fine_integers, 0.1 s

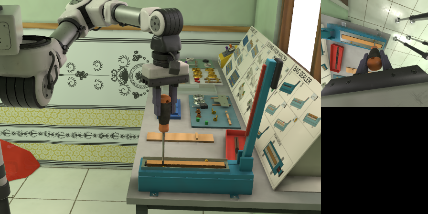R 574 -25 1061, 0 -1 -100, -98 -19 1, 32. Base. Camera 311 -921 1423, 25 90 -36, 96 -27 1
57394,-2483,106085,24184,-19925,4,3152,0,0,0

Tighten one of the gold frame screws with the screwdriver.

57542,-2429,106089,28678,-12657,-49,2204,0,0,0
